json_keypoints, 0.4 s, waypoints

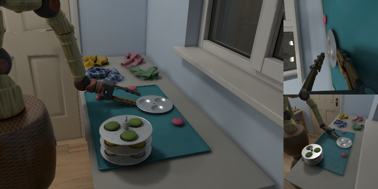R 623 53 45, 83 -48 -28, -24 14 -96, 44. Base. Camera 95 -964 617, 44 79 -43, 88 -48 3
{"arm": {"points": [522.6, 110.0, 78.3, 630.2, 48.1, 75.6, 614.9, 57.2, 14.1]}, "base": [0.0, 0.0, 0.000]}

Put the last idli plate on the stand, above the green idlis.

{"arm": {"points": [530.7, 104.4, 69.6, 635.6, 44.2, 63.2, 629.9, 47.5, 29.7]}, "base": [-0.2, 0.3, 0.000]}
